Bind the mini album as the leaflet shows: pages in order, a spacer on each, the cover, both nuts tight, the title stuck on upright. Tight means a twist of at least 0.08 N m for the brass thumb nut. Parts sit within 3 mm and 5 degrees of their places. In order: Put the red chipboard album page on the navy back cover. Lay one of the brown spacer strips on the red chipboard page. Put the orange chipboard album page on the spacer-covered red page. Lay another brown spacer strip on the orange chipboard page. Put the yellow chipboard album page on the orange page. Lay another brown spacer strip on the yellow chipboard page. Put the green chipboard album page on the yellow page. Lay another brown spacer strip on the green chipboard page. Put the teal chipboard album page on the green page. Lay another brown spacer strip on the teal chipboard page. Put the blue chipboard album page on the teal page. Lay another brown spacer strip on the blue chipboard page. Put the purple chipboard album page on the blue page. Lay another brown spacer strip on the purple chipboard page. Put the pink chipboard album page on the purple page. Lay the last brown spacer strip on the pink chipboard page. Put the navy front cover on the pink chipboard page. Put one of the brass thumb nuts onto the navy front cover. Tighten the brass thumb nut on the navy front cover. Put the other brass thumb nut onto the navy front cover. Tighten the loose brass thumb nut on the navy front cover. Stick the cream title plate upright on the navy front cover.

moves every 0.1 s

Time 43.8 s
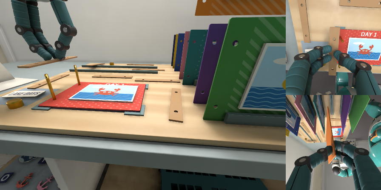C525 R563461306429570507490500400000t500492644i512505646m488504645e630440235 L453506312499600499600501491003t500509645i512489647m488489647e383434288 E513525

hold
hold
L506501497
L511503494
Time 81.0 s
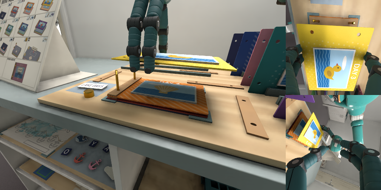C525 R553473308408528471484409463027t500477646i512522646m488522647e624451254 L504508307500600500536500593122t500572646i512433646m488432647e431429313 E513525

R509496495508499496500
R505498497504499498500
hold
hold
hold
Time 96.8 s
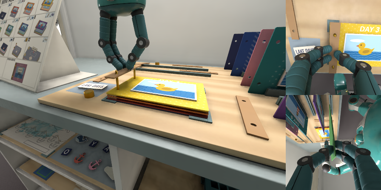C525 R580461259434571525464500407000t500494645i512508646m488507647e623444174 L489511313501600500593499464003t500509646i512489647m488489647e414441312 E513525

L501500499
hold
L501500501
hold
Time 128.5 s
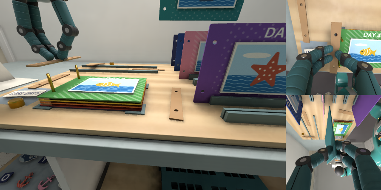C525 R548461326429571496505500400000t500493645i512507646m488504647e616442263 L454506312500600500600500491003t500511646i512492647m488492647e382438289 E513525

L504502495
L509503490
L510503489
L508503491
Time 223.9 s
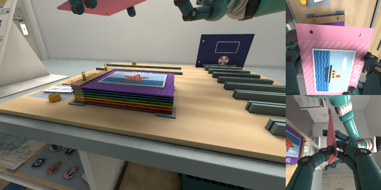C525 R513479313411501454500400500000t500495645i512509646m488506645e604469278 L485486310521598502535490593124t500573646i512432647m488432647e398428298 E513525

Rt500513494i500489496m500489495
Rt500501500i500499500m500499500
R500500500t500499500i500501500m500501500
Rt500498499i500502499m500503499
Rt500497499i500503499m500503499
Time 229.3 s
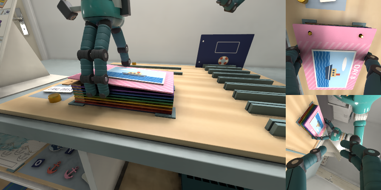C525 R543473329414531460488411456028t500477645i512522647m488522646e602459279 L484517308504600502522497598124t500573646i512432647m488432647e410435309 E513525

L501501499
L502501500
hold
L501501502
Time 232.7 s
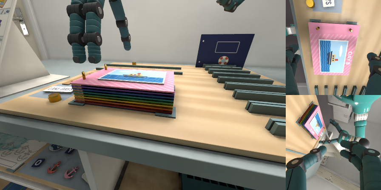C525 R543473329414531460488411456028t500477645i512522647m488522646e602459279 L484504308504600502522497598126t500581643i512421643m488421644e408430306 E513525

B500500515
B500500531
B500500546
B500499558
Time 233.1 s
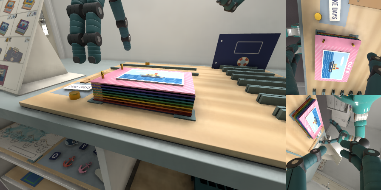C525 R543473329414531460488411456028t500477645i512522647m488522646e604459277 L484504308504600502522497598126t500581643i512421643m488421644e410430307 E513525

B500499566
B500499569
B501500569
B501500564
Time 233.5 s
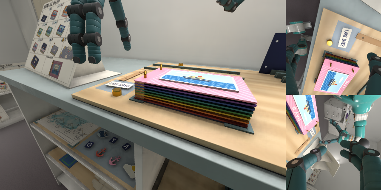C525 R543473329414531460488411456028t500477645i512522647m488522646e604459276 L484504308504600502522497598126t500581643i512421643m488421644e411430308 E513525

B500499554
B500499542
B500500527
B500500512
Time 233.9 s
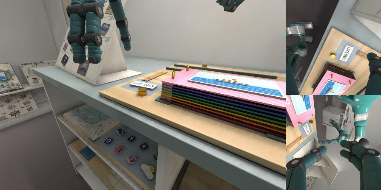C525 R543473329414531460488411456028t500477645i512522647m488522646e603459279 L484504308504600502522497598126t500581643i512421643m488421644e408430306 E513525

hold
hold
B500500500
Le502491497
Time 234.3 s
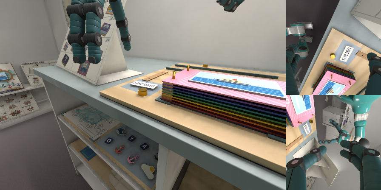C525 R543473329414531460488411456028t500477645i512522647m488522646e602459279 L484504308504600502522497598126t500581643i512421643m488421644e408430306 E513525

L500500500e505482493
Le506478491
Le507479491
Le508478490
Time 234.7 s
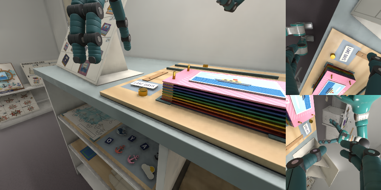C525 R543473329414531460488411456028t500477645i512522647m488522646e602459279 L484504308503600502522497598126t500581643i512421643m488421644e410421302 E513525

Le509478489
L501500500e510478489
Le509481491
hold
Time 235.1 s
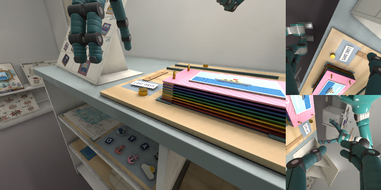C525 R543473329414531460488411456028t500477645i512522647m488522646e602459279 L484504308503600503522497598126t500581643i512421643m488421644e415413298 E513525

hold
hold
hold
R510500498502500497500 L502490502t500496502m500501501
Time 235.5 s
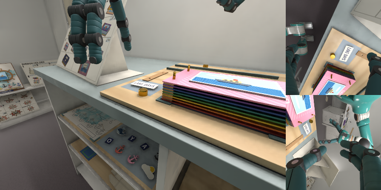C525 R543473329414531460488411456028t500477645i512522647m488522646e602459279 L484504308503600502522497598126t500581643i512421643m488421644e415412298 E513525

R523500495505500494500 L504478505t500484503i500509503m500510503e493503499
R537499492508500491500 L507465509500501499500i500511503m500512503e490509502
R546500491509501489500 L507460512500502500500t500492501m500510502e492511505
R551499490510501487500 L507468512500506500500t500501500i500511501m500512501e498510507
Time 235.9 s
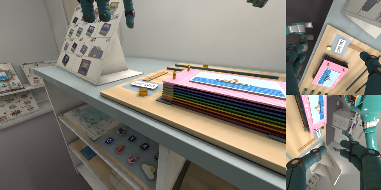C525 R560473326419548466475419446028t500477645i512522647m488522646e609454273 L487489312504600502524497597117t500566646i512431646m488432647e412415298 E513525

R552500489510500487500 L506483509500512501500t500495500i500513500m500512500e502511509
R551500489511500487500 L506493508500516501500t500493500i500513500m500512500e503512510
R551500490511500487500 L505499508501517500500t500492500i500512500m500511500e503513510
R551500489510500487500 L505500508501518500500t500493499i500513500m500512500e504510508
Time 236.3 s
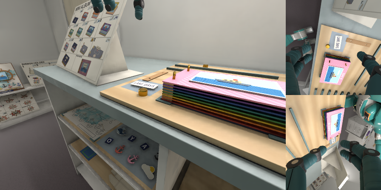C525 R583474321430567475461435435028t500477645i512522647m488522646e617448264 L490486315504600502546497589095t500559646i512447646m488448647e413420302 E513525

R551500489510500487500 L505500507500519500500t500493499i500513500m500512500
R551500489511500486500 L505500507500518501500t500493500i500513500m500512500
R550500489511501486500 L505500507501518501500t500492500i500512500m500512500
R550500489510501487500 L505501507501518500500t500491500i500512500m500512500
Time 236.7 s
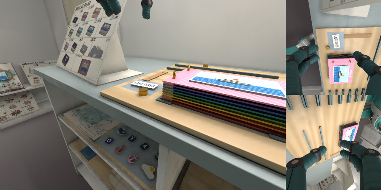C525 R605474317445583488449456426028t500477645i512522647m488522646e623444254 L492486318503600501569497572070t500550646i512463646m488462647e415422305 E513525

R550500489510500487500 L505500507500518500500t500490500i500512500m500512500
R550501490510500487500 L505500507500518500500t500490500i500512500m500512500
R550502490511500487500 L505500507501519500500t500490500i500512500m500512500
R550504489510501488500 L505501507501519501500t500488500i500511500m500512500
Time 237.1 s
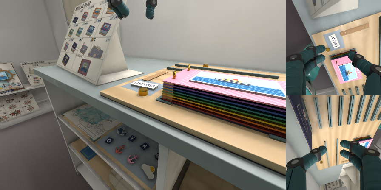C525 R628475312462593502442478421028t500477645i512522647m488522646e627442245 L494486322503600500586497550044t500538645i512477647m488477647e417424307 E513525

R549508489509501489500 L505500507500518501500t500488500i500505500m500505500e507501503
R549512489508500490500 L505500507500518500500t500488500i500504500m500505500e507500502
R547514490507500491500 L505500507501518500500t500488500
R538512492505501492500 L505500507501518500500t500499500
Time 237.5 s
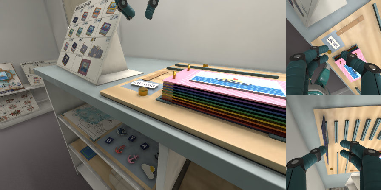C525 R649480308476596513439496421028t500477645i512522647m488522646e630443237 L496486325503600500597498525024t500523646i512482647m488483647e420425308 E513525

R527508494504501494500e503497492 L505500507500518500500t500497499i500505499m500505499
R513504498e500497494 L505500507500518501500t500498500i500499500m500501500
R504501499 L505500507501518501500t500495499i500502499m500502499
L505501507501518500500t500498500i500499500m500498500
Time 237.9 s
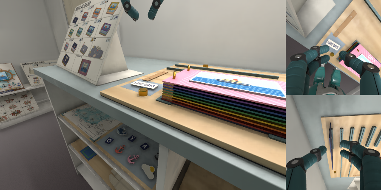C525 R654482307479597516439500421028t500477645i512522647m488522646e631443235 L499486328502600500600498498019t500521645i512484646m488485646e424427310 E513525

R500500500 L505500507500519500500i500501500m500499500
L505499507500519500500t500497499i500503499m500502499
L505500507501518500500t500499500i500499500m500499500
L505500507501518500500t500497499i500501499m500502499
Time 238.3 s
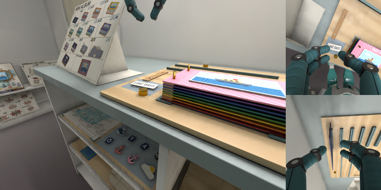C525 R654482307479597516439500421028t500477645i512522647m488522646e631443235 L501486331502600500595498470017t500519645i512485646m488485646e426429312 E513525

L505500507500518501500t500497499i500502499m500502499
L505500508500518501500t500497499i500502499
L505501507501518500500i500502500
L505505507501517500500m500501500
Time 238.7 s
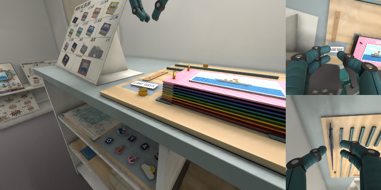C525 R654482307479597516439500421028t500477645i512522647m488522646e631443235 L503486334501600500584499445012t500516644i512487645m488487645e429431313 E513525

L506512509500514500500t500502502i500497502m500496502e508505503
L508527511500508500500
L509538512500503500500m500497501
L507536510
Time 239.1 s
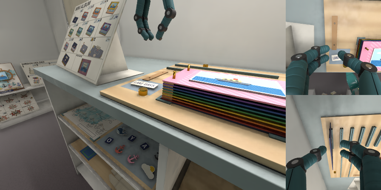C525 R654482307479597516439500421028t500477645i512522647m488522646e631443235 L506498338500600499577499436018t500518646i512484647m488483647e433436316 E513525

L505527507501500500500i500499500
L503514503
hold
L500500500500500500500
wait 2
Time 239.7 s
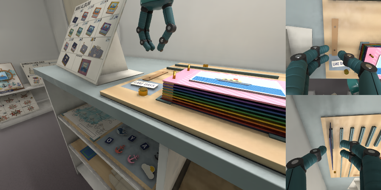C525 R654482307479597516439500421028t500477645i512522647m488522646e631443235 L508504340500600500577500436018t500518646i512483647m488483647e435440317 E513525

Le501487496
Le505477493
Le507474491
Le508475490
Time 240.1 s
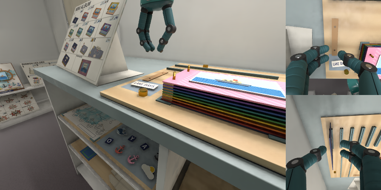C525 R654482307479597516439500421028t500477645i512522647m488522646e631443235 L507504340500600500577500436018t500518646i512483647m488483647e437433315 E513525

Le509475489
Le511476489
L501499500e511477488
Le512479488
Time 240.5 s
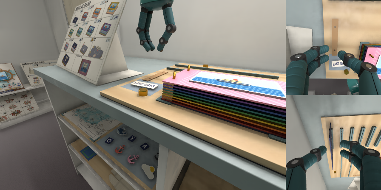C525 R654482307479597516439500421028t500477645i512522647m488522646e631443235 L507504340500600500577500436018t500518646i512483647m488483647e442422310 E513525

Le514480487
Le516480486
L500499500500500499500e515482487
Le509489492
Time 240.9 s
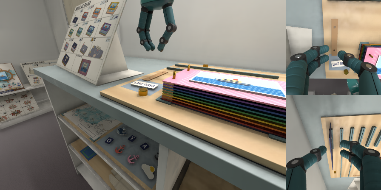C525 R654482307479597516439500421028t500477645i512522647m488522646e631443235 L507504340500600500577500437018t500518646i512483647m488483647e448414304 E513525

hold
hold
hold
hold
R500505503 L502508501e501507505
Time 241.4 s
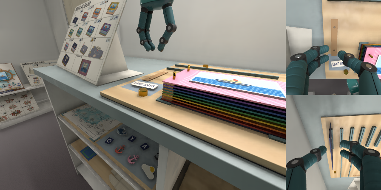C525 R654482307479597516439500421028t500477645i512522647m488522646e631443235 L507504340501600500577499436018t500518646i512483647m488483647e449413304 E513525

R500511506 L503518502500499501500e501515510
R499519509500499500500 L504530503500498501500e502524515
R498523510 L506537504500497500500e502529517
R496525507 L504534503e501527515
